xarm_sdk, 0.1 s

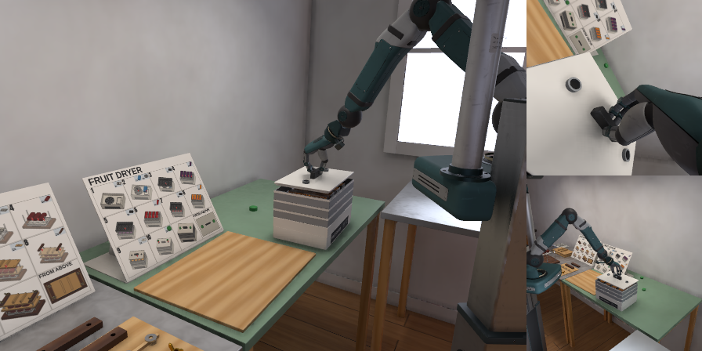R 503 379 222, 27 -14 -95, 46 89 0, 10, tips 15 34 124, 23 58 125, 5 58 125. Base. Camera -793 581 548, 97 -1 -26, -1 -100 2
arm.set_servo_cartesian([503.4, 379.0, 222.1, 179.9, 17.9, 152.8])
arm.set_gripper_position(86)
arm.move_thumb(14.7, 33.6, 124.1)
arm.move_index(23.3, 58.5, 125.0)
arm.move_middle(4.8, 58.1, 125.4)
base.move(0.0, 0.0, 0.0)

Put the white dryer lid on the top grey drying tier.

arm.set_servo_cartesian([495.4, 378.5, 219.9, 180.1, 17.7, 153.1])
arm.set_gripper_position(0)
arm.move_thumb(15.6, 62.7, 111.1)
arm.move_index(20.7, 42.8, 118.2)
arm.move_middle(4.9, 43.9, 118.2)
base.move(-0.1, 0.0, 0.0)
